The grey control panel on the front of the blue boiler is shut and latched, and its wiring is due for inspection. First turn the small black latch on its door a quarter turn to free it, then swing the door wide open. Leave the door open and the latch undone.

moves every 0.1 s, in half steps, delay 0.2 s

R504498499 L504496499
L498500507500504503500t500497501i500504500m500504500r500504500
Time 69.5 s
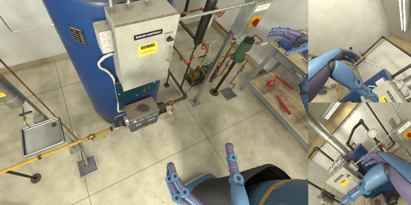C559 R630604390400505502503504600116t515473639i523611642m506611642r489611637e752694405 L529593274466504594594494534116t515527639i523389642m506389642r489389637e512653146

L488504520498508507500t500494502i500507500m500507500r500507500
L476510540496514514500t500491502i500510500m500510500r500510500
L467514558495520519500t500490501i500510500m500510500r500510500
L465520572493520523500t500492503i500510500m500511500r500510500
L469524582491520528500t500491501i500510500m500511500r500510500
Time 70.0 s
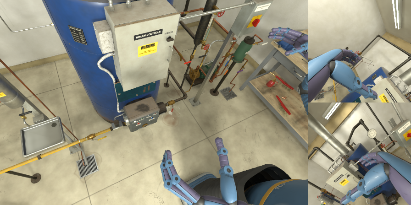C559 R630604390400505502503505600116t515473639i523611642m506611642r489611637e752694405 L526595280474504596596502526105t515519641i523398642m506398642r489398637e506660152

L475524587491518530500t500489500i500511500m500511500r500511500e438602617
L482526592492516532500t500495498i500511500m500510500r500511500e467572580
L490530596492514535500t500497499i500511500m500510500r500511500e479552560
L498530597492510535500t500495500i500510500m500510500r500510500e471564588
R505494496 L504530600492508535500i500510500m500511500r500510500e471564608
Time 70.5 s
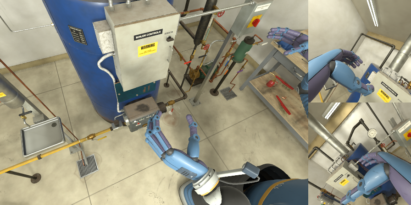C559 R629605391400505502503505600116t515473639i523611642m506611642r489611637e752694405 L517604304489508599595530508075t515506642i523416642m506416642r490415637e491684177

L507534605492506535500t500492499i500510500m500511500r500510500
L509534603492502535500t500494501i500511500m500511500r500511500
L516534600493500536500t499493501i500511500m500510500r500511500
L524534596493498536500t499491501i500505500m500505500r500505500
L525534595495498535500t500489501i500505500m500505500r500505500e500538590
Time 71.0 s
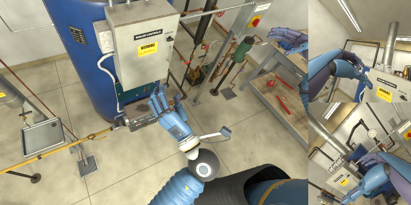C559 R629604391400505502503505600116t515473639i523611642m506611642r489611637e752693405 L518614332491514599581559499049t515497643i523433642m506433642r490432637e484698202

L527534597495496535500t500489501e502536586
R504498499 L529534597495494535500t500489500i500503500m500503500r500503500e506536590
L532536597496494534500t500497500i500503499e511540594
L534536596496492534500t501485501i499509497m500505498e514536591
L534536596496490534500t500498500i500500501m500501500e518534589
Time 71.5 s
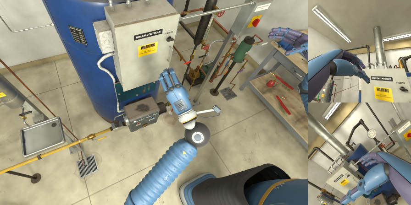C559 R630604390400505502503505600116t515473639i523611642m506611642r489611637e752693405 L524624359482515597557582498026t515481644i523440642m506440642r490439637e484708228

L537532594496490534500t500497500i500500501e521532586
L538534595498490532500t499503499i500495501m500497501e524532584
L538534595500490531500i500498500e528528585
L537534596500490531500t500501500m500499500e531530583
L534532599500490531500e534530580
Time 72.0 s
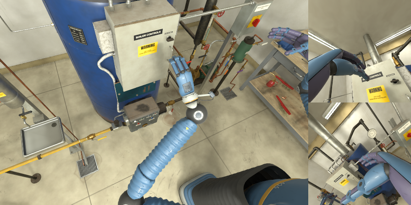C559 R630604390400505502503505600116t515473639i523611642m506611642r489611637e752693405 L532635386468511594528596499020t515476645i523442642m506441642r490440637e489716251

L528528595500490528500e533520576
L522526585500490523500e531516567
L512520570501492517500e527514553
L501506553500496510500
L495500529501498504500
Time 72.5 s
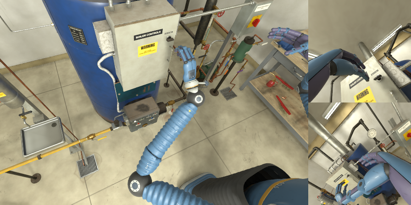C559 R630605391400505502503505600116t515473639i523611642m506611642r489611637e752693405 L538643411457502590503600500021t515477645i523441642m506440642r490440637e497722272

L498500510
hold
hold
hold
L500496497
L500494497
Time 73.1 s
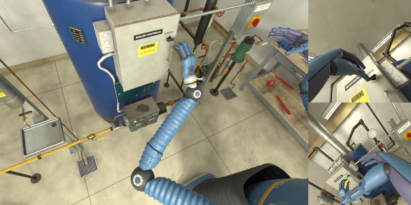C559 R630604391400505502503505600116t515473639i523611642m506611642r489611637e752693405 L538644417456500590500600500021t515477645i523441642m506440642r490440637e500723278

L501492494
hold
hold
hold
L493496511
L486496527
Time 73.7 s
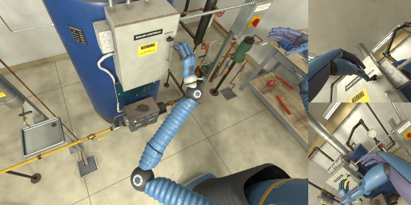C559 R630604391400505502503505600116t515473639i523611642m506611642r489611637e752693405 L538643417456500590500600500021t515477645i523441642m506440642r490440637e500723278

L480498539e510498522
L477498544e511494527
L477498542e513498526
L480498536t500499500i500502500m500502500r500502500e514502524
L484494528t500496500i500505500m500505500r500505500e512500521
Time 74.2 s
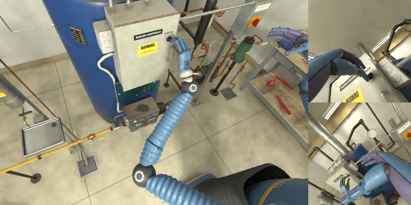C559 R630605391400505502503505600116t515473639i523611642m506611642r489611637e752693405 L533644426456500590500600500021t515477645i523441642m506440642r490440637e502722282

L489496522i500505500m500505500r500505500
Lt500496500i500505500m500505500r500505500
Lt500501500i500505500m500505500r500505500
Li500505500m500505500r500505500
Lt500501500i500505500m500505500r500505500
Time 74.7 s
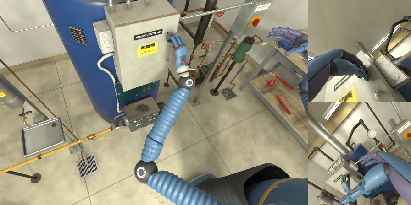C559 R630604391400505502503505600116t515473639i523611642m506611642r489611637e752693405 L530644433456500590500600500013t515475645i523447642m506447642r490446638e504722286

L499496498502500499500i500506500m500505500r500505500
L499496498506500488500t500492500i499504498m500502499r500505500
L499496498511500476500t502473498i497510494m500505496r500503498
L500496500516500466500t503456494i496517490m499509494r500506497e539538538
L499496498522498457500t504453492i496518490m499510494r501508496
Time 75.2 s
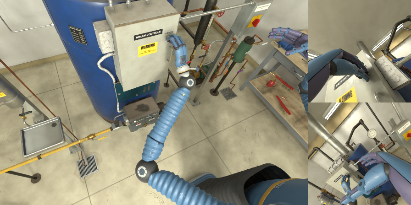C559 R630604390400505502503505600116t515473639i523611642m506611642r489611637e752693405 L530643433456500590506600503010t514477645i523453642m506451643r489451639e505723287

L499494498525498449500i495519489r501508496e561546556
L499492498527500445500m500511493r501509495
L499492498527500445500e570540562
L497494497527500445500t506457491i497521488m500511494r500507496e573534562
L497494497526498443500
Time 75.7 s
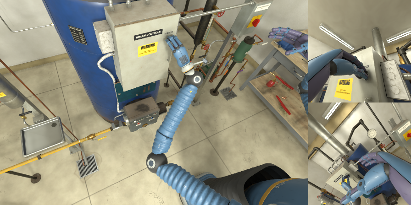C559 R630604391400505502503505600116t515473639i523611642m506611642r489611637e752693405 L530643433456500590547585523005t513472645i520452642m505451642r490451638e518734299

L497494497526498443500e581522563
L497494497529500443500i494519489
L497494497529500443500e559496550
L499494498526500443500e522468536
L499494498526500443500e497452525
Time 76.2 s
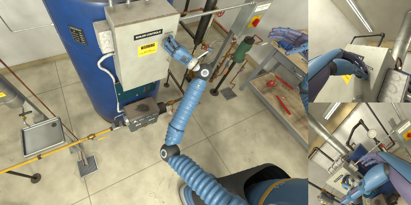C559 R630604391400505502503505600116t515473639i523611642m506611642r489611637e752693405 L529642432456499590581543540006t513472645i527453641m506451642r489449638e538742314

R496496495 L497496497526502446500t509457492i490517490e504460525
L497496497522502451500
L499496498519502459500i490519489e544496532
L502496499515500470500t507467496i492516492m500509496r501507497
L503496500502500493500t502489500i499505498m500504499r500503499
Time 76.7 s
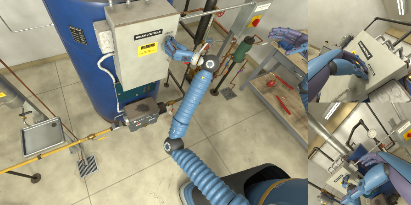C559 R630604391400505502503505600116t515473639i523611642m506611642r489611637e752693405 L528642432455500589589491545005t513472645i527453641m506450642r489449638e543734322

L501496502493502513500t500501500i503500500m500501500r500502499
L500496500494502515500t500502499m499501499r500501499
Lt500501500i501500499m500500499
Lt500501500i501500499m500499499r500499500
L502496499500502500500t500503500i501498499m500498499r500497500
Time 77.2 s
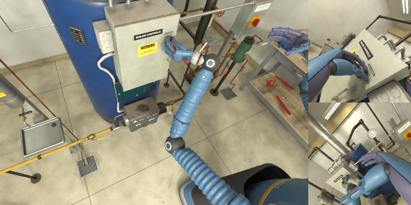C559 R630604391400505502503505600116t515473639i523611642m506611642r489611637e751693405 L528642432455500589589491545010t512475644i527451642m506449643r489447638e544734323

Lt501507500i499493499m500492499r500493499
L502496493t502508500i496488500m500489500r501489499
L508498478t502504500i496488500m500492500r501493500e495506494
L515502462498502501500i497495501m500498501r500498500e492514486
R498496494 L521516447496504501500t501498500i498500501m500501500e490530478
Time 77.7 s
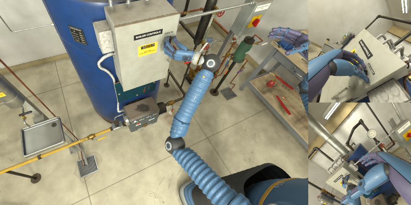C559 R630604391400505502503505600116t515473639i523611642m506611642r489611637e751693405 L529642432456500590589491544028t513482645i526440641m506438642r489437637e544734323

L526534443496508501500e489544468
L525556454491512502500t501497500r500501500e489558458
L519568472490514503500e488558453
L508576501488516504500e490554456
L499574527490514503500e495542465
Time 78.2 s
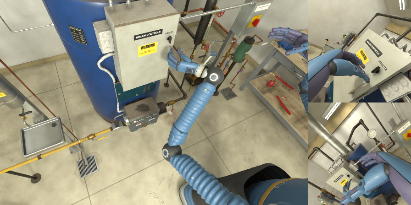C559 R630604391400505502503505600116t515473639i523611642m506611642r489611637e751693405 L536652420462504592592495538027t515480645i523438642m506438642r489438637e541743315

L491558543491510502500e499522483
L487538551494508502500t500499500i500502500m500501500r500502500e503508497
L488520546t500496500i500505500m500505500r500505500e505500506
L488508533t500496500i500505500r500505500
L493500516t500496500i500506500m500505500r500505500
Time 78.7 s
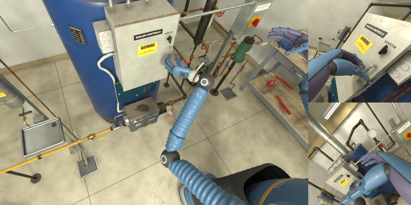C559 R630604391400505502503505600116t515473639i523611642m506611642r489611637e752693405 L535669430471511595596500529024t515478645i523439642m506439642r489439637e540752308

Lt500496500i500506500m500505500r500505500
Lt500496500i500506500m500505500r500501500
L498496494t500496499i500506500m500505500
L499496496t500497499i500506500m500505500
Lt500496499i500505499m500505500
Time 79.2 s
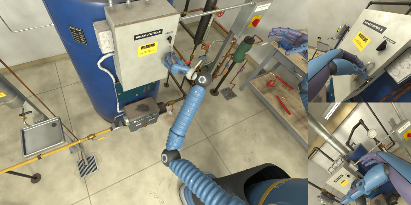C559 R630604391400505502503505600116t515473639i523611642m506611642r489611637e751693405 L534670434472511595596500528009t515472645i523449643m506447642r489444638e540751310

Lt500499500i500501499m500505500
L501496489500504500500t500490500i498506497m500502499r500502499
L502496478500508500500t502474497i496515493m500505496r501504498
L504496463500512500500t503458491i494522489m499508494r501506498
L505496452500516500500t504457489i494522488m499509494r501506498e477518462
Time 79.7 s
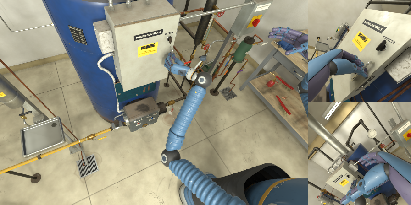C559 R630604391400505502503505600116t515473639i523611642m506611642r489611637e751693405 L534670433474511596596500526000t515466644i523453642m506453642r489444637e540752309

L504496438500522500500t504458488i493522488m500510495e466522448
L498498424502528499500t505461488i493523487m500510495r500507497e460526435
L494498413502532499500e454530421
L490496405500534500500e446524407
L482498401500536500500e439518395
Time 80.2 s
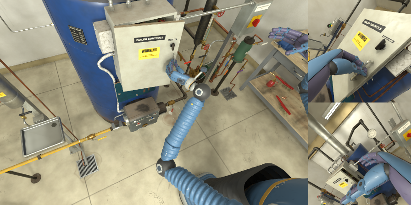C559 R630604391400505502503505600116t515473639i523611642m506611642r489611637e751693405 L538670418493511599600500507000t514462644i523454642m506455641r490446637e533757298

L476498401500538500500e437514387
L469500401500538500500e438508378
L462500405499538498500e437498371
L456500407499538498500t506459489i494522488e439488364
L450500409500538500500e443480359
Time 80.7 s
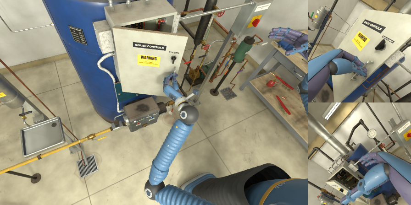C559 R630604390400505502503505600116t515473639i523611642m506611642r489611637e751693405 L536670393526511596597500474000t514462644i523455642m505455641r490446637e517762270

L442500413500538500500e446470353
L437500415499538498500e453460353
L428500417499536498500e461454359
L420500420500534500500e472456376
L415500427500532500500t505458488r500505498e485468404
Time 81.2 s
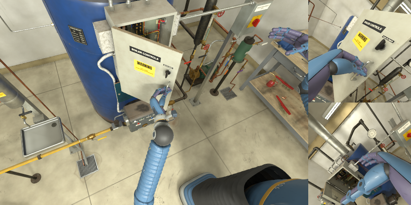C559 R630604390400505502503505600116t515473639i523611642m506611642r489611637e752693405 L525670369557511581582500443000t514462644i523455642m505455641r490446637e503755232

L412500432499530498500t504460489i494521488m500508495e494482438
L408500440499528498500t502481497i497510495m500504498r500502499e502498470
L406500447500526500500t500501500i500501500m500501500r501500500
L404498454500524500500i500499500m500499500r500499500
L400498460500524500500t500499500
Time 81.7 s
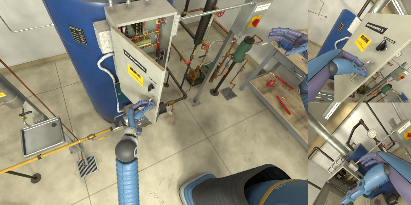C559 R630604390400505502503504600116t515473639i523611642m506611642r489611637e752694405 L504670348577511563563500422000t514463644i523455642m505455641r490446637e499749210

L401498467500524500500t500498500i500499500m500498500r500499500
L401496472500522500500i500498500m500498500r500498500
L400496481500522500500t500498500i500497500m500497500r500497500
L397496488500522500500m500497499
L404496495498520501500r500499500
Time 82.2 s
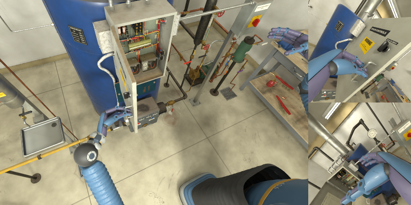C559 R629604390400505502503505600116t515473639i523611642m506611642r489611637e752693405 L477670338589510545545500411000t514467645i523452643m505452641r490444638e497746216

L414496502500518503500t500499500i500499500m500498500
L428496507501516502500t500505500i500494500m500495501r500496500
L439494508500514500500t500511500i500491500m500491501r500493500
L455494508498510501500t500515500i500489500m500489501r500490500
L471494505498508501500t500510500i500492500m501492501
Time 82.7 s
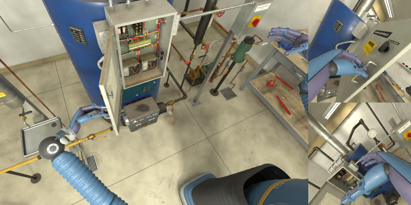C559 R629604390400505502503505600116t515473639i523611642m506611642r489611637e752693405 L453670337595510529529500404008t514470645i523446642m505446641r490440638e491733233

L484496503t500504500i500495500r500497500
L496494501501502502500m500498500r500501500
Lr500502500
Lr500503500
hold
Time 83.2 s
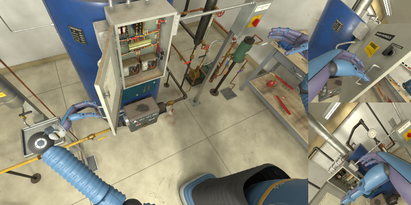C559 R630604390400505502503505600116t515473639i523611642m506611642r489611637e752693405 L447670338597511523523500403030t514481645i523436642m506436642r490432638e490725242

hold
L506496498
hold
L506496498
hold
L504494499
L504494499
L502496499
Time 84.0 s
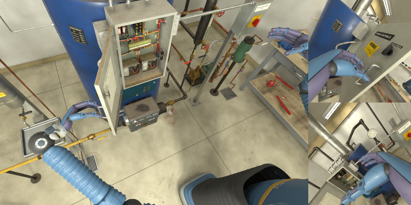C559 R629604390400505502503505600116t515473639i523611642m506611642r489611637e752693405 L447670338597511523524500403030t514481645i523436642m506436642r490435638e490725242

L491494495
L477492490
L462490485500498500500
L449490475500496500500t500503500i500497500m500497500r500498500
L445488454500492500500t500507499i500494500m500494500r500494500
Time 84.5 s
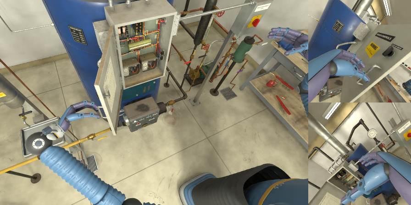C559 R629604390400505502503505600116t515473639i523611642m506611642r489611637e752693405 L444670337597511523524500403030t514481645i523436642m506436642r490435638e489723243

L450488435500486500500t501510499i500491500m500491500r500491500
L466490417500482500500t501511499i500490500m500490500r500490500
L481492410500478500500t500509499i500491500m500491500r500491500e496522408
L492494414501478502500
L501496425500482500500
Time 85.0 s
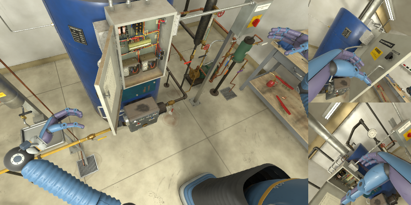C559 R629604390400505502503505600116t515473639i523611642m506611642r489611637e752693405 L430668324594510533533500406050t515491644i523426642m506426642r490426638e487718235

L506496444500486500500
L505494462500490500500
L505496481
R504498499
hold
